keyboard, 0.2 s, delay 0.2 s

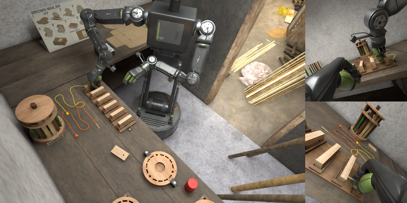R -282 964 880, 1 100 -1, -74 0 -68, 0, tips 15 37 124, 16 53 126, 6 43 74, -10 41 65, -22 39 60. L -93 925 903, -56 77 -29, 43 58 69, 0, tips 16 -41 124, 24 -50 125, 6 -50 125, -10 -41 60, -22 -40 55. Base. Camera 1001, 7 77 63, 100 -9 0

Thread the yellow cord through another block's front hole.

R> d6 s6 k1 l1 middle 1 0 -1 ring 0 0 -1
